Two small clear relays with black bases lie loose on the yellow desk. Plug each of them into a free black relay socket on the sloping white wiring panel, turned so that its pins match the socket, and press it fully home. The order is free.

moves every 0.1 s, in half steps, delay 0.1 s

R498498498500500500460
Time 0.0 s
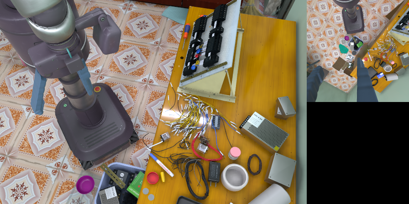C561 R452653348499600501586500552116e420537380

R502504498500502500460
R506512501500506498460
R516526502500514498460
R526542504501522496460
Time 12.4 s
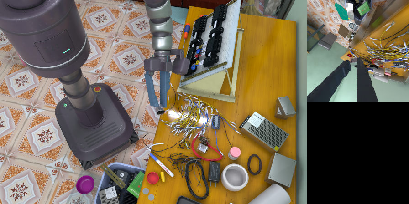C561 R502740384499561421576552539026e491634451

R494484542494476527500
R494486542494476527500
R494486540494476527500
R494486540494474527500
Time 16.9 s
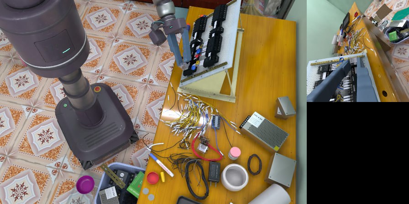C561 R525747437527553419431569522026e487650490

R516510490e511506506
R516512490e509506505
hold
R501500496500500500500
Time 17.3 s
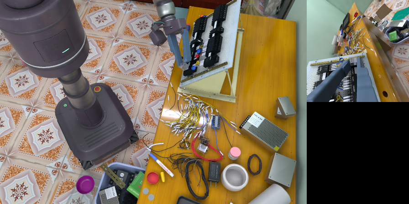C561 R525747437526553419430568522026e488650492

R500500498
hold
R501500496
hold
R501498496
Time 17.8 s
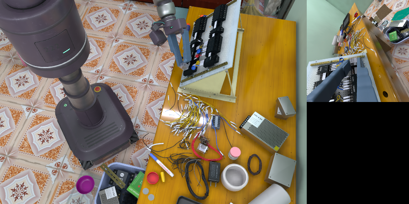C561 R525747437526552419431568522026e488650493

hold
R498496498
hold
R496494499
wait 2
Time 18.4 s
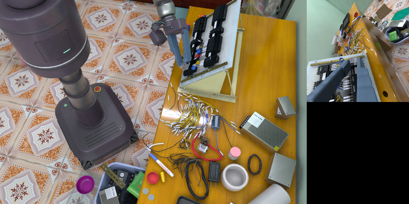C561 R525747437526553419430568522026e488649493

R496494499500500500514
hold
hold
hold
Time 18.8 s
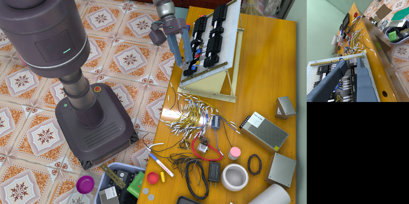C561 R525747437526553419430568522040e488649493

hold
R498496500
R494492501
R487488504
R479480507
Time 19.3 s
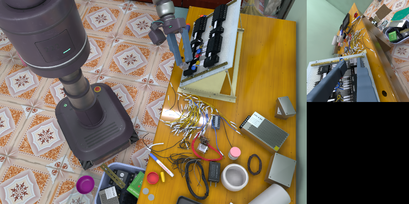C561 R524746438526553419431568522040e487648494

R468472509
R467468507502502500500
R468468499508504499500
R470474483514506498500
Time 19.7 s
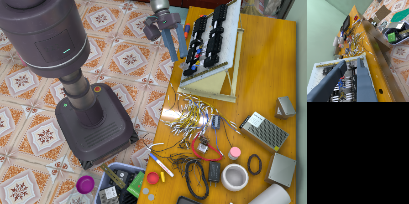C561 R517740439526554420431568524040e483639498

R479480475521508495500
R487488468527512494500
R495492463533514493500
R497496463535516493500
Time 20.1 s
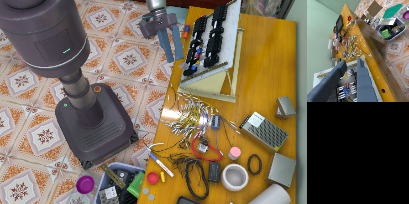C561 R514737434525565428436566538040e481630496

R498496461533516495500
R500498460533516495500
R500498456533518493500
R501498454533520493500
